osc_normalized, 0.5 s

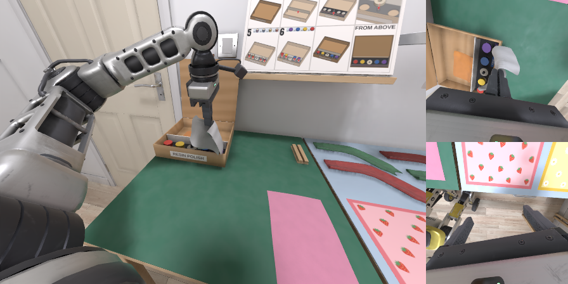R 330 -341 167, 0 0 -100, 61 -79 0, 110. L 430 280 197, 18 6 -98, -92 -34 -19, 2. Base. Head 34 32. Camera 114 50 367, 70 47 -53, 56 -83 0

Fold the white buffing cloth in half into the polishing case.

[0.000, 0.000, 0.000, 0.000, 0.000, 0.000, -1.00, 0.454, 0.257, 0.007, 0.080, -0.199, -0.001, 0.97, 0.000, 0.000, 0.000, 0.000, 0.000]
